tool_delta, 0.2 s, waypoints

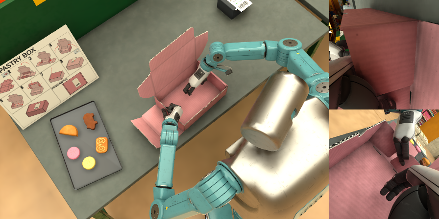R 45 1489 764, -8 99 10, -78 0 -63, 61, tips 15 9 125, 21 84 125, 5 84 125. L -90 1479 659, -54 58 61, -75 -1 -66, 0, tips 16 -38 124, 17 -49 125, 6 -45 63. Base. Camera 1527, -6 91 40, 100 6 0

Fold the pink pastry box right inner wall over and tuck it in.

R503500523500499500499t500500500i500500500m500500500 L500500500500500500500t503471486i507531481m500500500 B500500500
